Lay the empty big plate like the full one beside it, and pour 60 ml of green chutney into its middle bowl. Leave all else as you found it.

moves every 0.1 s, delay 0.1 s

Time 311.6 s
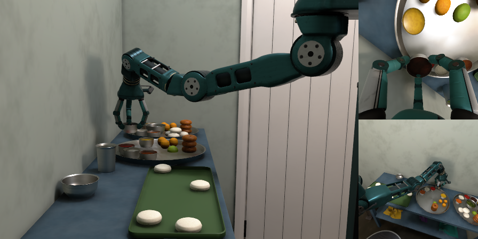C509 R457555579497600503523503403049t500470653i529517652m470517652e515515524

R503528512500503500500
R502528507
R500525503
R500519501
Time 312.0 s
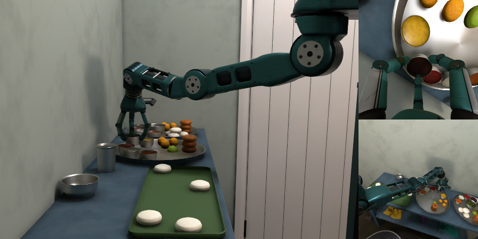C509 R458566584497600502519503402049t500470653i529517652m470517652e516514526

R500511500
R500504500
hold
R500500500
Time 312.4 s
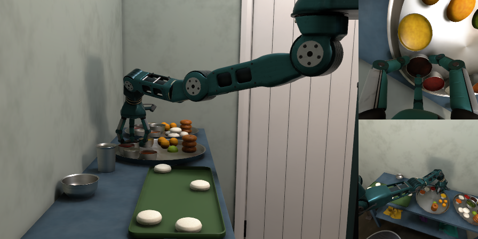C509 R458571584497600503520503402048t500470653i529517652m470517652e516515526

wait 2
Rt500507498i492496498m509495497
R500499499t500502499i497499499m503498499
Rt500499500i501500500m499500500
R499498499t500499500m499501500
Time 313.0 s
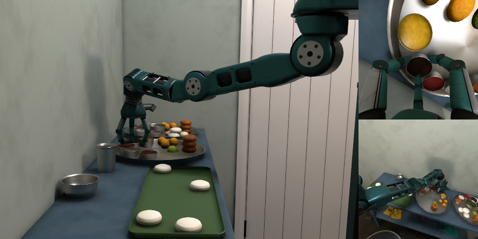C509 R458570584497600503520503402050t500469653i530517652m470517652e516515526

Rt500498500i501501500m499501500
R500498500t500498500i502501500m498501500
Rt500493500i505503500m495503500
Rt500493500i505503500
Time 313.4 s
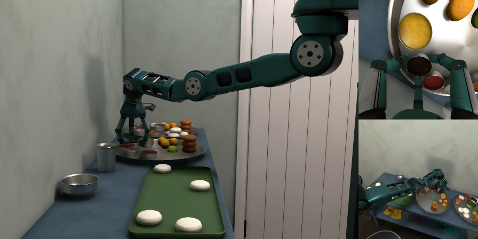C509 R458570584497600503520503402055t500466653i532518652m468519653e516515526

Ri502501500m498501500
Rm501500500
R500499500
R500496499
R500491500e500493500
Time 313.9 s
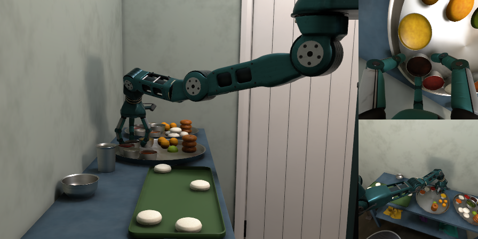C509 R458570584497600503520503402064t500460653i535520652m465520653e516515526

R500485500e500485500
R500478500e500480500
R500475499e500480500
R500477499e500480500
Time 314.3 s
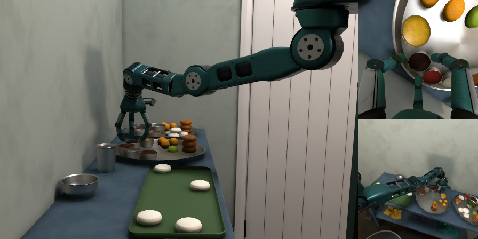C509 R458564584497600503520503402063t500460653i535520652m466520653e516510526

R500480500e500480500
R500482500e500481500
R500481500e500481500
R500480500e500481500
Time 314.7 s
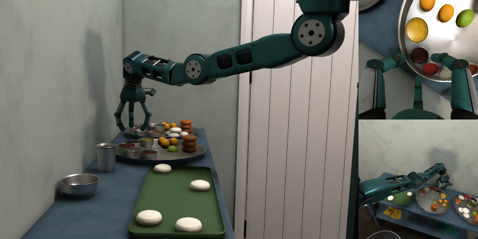C509 R458555583497600503520503402063t500460653i535520652m466520653e516502526

R500482500e500482500
R500483500e500483500
R500484500e501484500
R500483500e501483500
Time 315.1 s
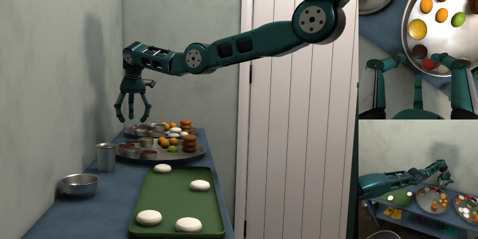C509 R458547583497600503520503402063t500460653i535520652m466520653e516494526

R500482500e501482500
R500482500e500482500
R500483500e500483500
R500484500e501484500
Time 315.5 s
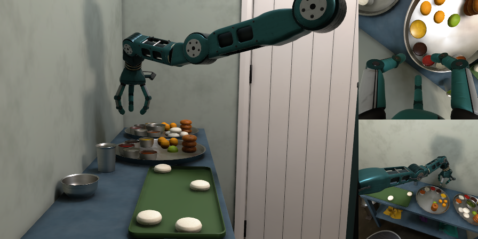C509 R458540584497600503520503402063t500460653i535520652m466520653e516487526

R500484500e501484500
R500484500e501483500
R500483500e501483500
R500484500e501483499
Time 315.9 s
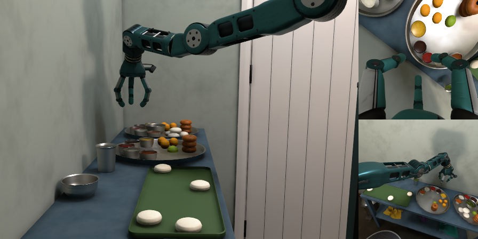C509 R458533584497600503520503402063t500460653i535520652m466520653e516480526

R500488500e501484500
R500494500e501489500
Re501495499
R500500500
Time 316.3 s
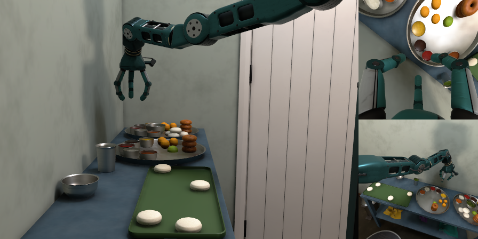C509 R458528584497600503520503402063t500460653i535520652m466520653e516474526

hold
hold
R503503493500499500500t500502500i498499500m501499500
R506507484500496500500t500504499i496498499m504498499
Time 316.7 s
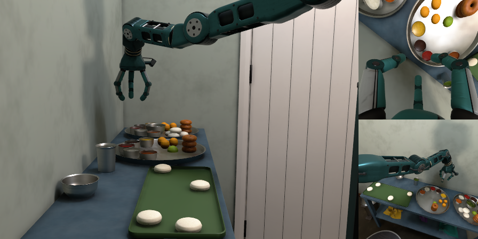C509 R458528584497600503520503402063t500460653i535520652m466520653e516473526

R511513473500493500500t500501500i499499500m501499500
R515516465500490500500
R519520458499488499500t500499500
R520521455499487499500
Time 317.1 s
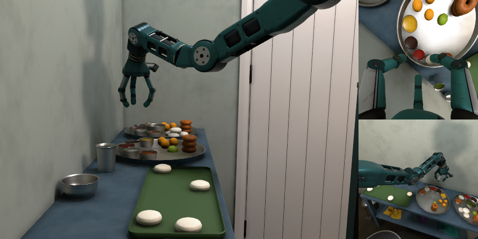C509 R463534572497600503530503405060t500462653i533519652m467519652e522493520

R520522454499486499500
R520522453499486498500
R520522453499486498500
R520522453499485498500
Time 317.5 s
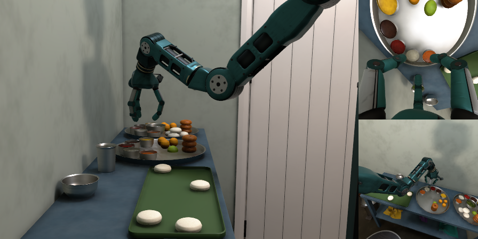C509 R471543552498600501549502413060t500461652i533519652m467519653e532512508

R520523454499485499500
R520523453499484499500
R520523453499484499500
R520523454499483499500
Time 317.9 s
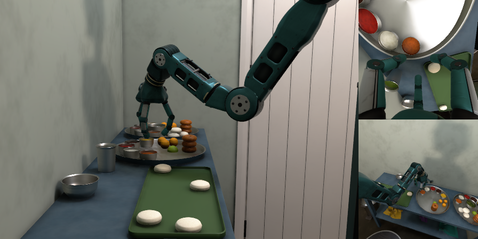C509 R480553532499600501567501426060t500461652i533519652m467519653e544525496

R519523457499484500500
R517522461500485500500
R512518471500488500500
R507513483499493500500
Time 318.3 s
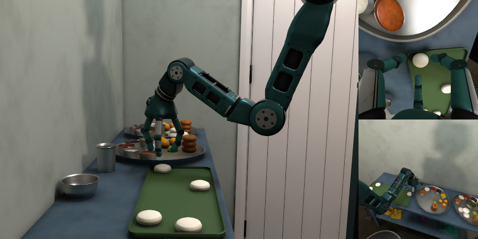C509 R488562515500600501582501443060t500461652i533519652m467519653e558532487

R503508493499497500500
R501504498
hold
hold
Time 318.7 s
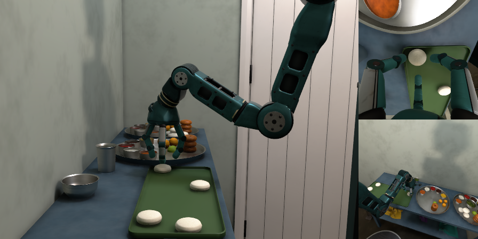C509 R489565512500600500585500447060t500461652i533519652m467519653e562534485

R498507501t500501500i499500500m501500500
R497513502t500504499i496498499m505497499
R498515502t500501500i499500500m501500500
R500512501
